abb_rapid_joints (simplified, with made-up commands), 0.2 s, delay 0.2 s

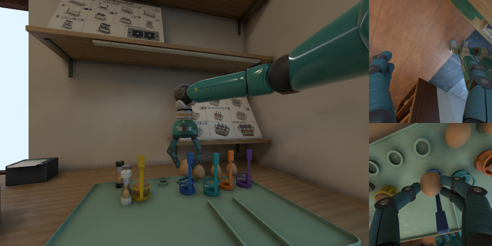R joints 85 82 -66 79 -83 87 -25, 527 -441 93, -4 2 -100, -74 -67 1, 31, tips 0 -25 145, 12 24 146, -12 24 146. L joints 125 136 -86 127 -68 105 -71, 246 470 242, 0 0 -100, 0 -100 0, 126, tips 0 75 145, 12 -74 147, -12 -74 147. Torso joints 439. Base. Head -46 0. Camera 167 -65 230, 70 -72 0, -72 -70 0
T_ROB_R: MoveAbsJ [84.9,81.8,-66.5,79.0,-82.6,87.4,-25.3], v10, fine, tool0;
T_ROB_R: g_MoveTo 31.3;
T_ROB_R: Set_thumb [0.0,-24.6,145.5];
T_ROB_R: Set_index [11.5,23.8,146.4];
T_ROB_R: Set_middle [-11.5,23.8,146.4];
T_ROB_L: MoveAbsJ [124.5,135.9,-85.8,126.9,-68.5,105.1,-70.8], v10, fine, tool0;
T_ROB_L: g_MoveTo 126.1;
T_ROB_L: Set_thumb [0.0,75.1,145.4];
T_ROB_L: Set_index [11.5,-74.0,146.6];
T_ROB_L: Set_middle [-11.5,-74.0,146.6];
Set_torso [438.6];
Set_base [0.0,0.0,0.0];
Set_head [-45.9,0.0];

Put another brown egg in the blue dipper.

T_ROB_R: MoveAbsJ [84.9,83.8,-67.9,84.1,-81.4,86.9,-37.2], v150, fine, tool0;
T_ROB_R: g_MoveTo 16.3;
T_ROB_R: Set_thumb [0.0,-16.8,143.5];
T_ROB_R: Set_index [11.5,17.7,144.9];
T_ROB_R: Set_middle [-11.5,17.7,144.9];
T_ROB_L: MoveAbsJ [124.4,135.8,-86.0,127.0,-68.6,104.9,-70.8], v10, fine, tool0;
Set_base [0.1,0.1,0.0];
